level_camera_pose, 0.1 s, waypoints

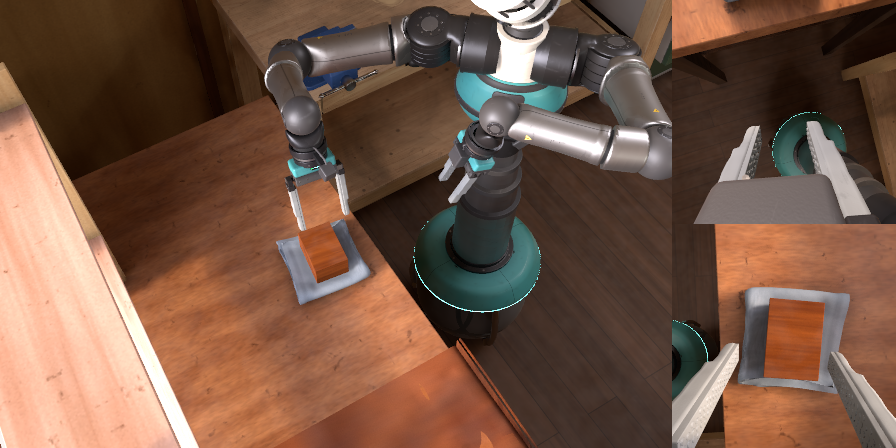R -86 1204 828, 11 95 -29, -93 -1 -38, 80. L 163 1194 883, -30 95 6, -31 -16 94, 40. Camera 1350, -4 83 56, 100 5 0
R479801457511595471407499462080 L541798471470595506469484594040

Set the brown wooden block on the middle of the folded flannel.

R479795460512595472407500463080 L541798471469595507469483594040
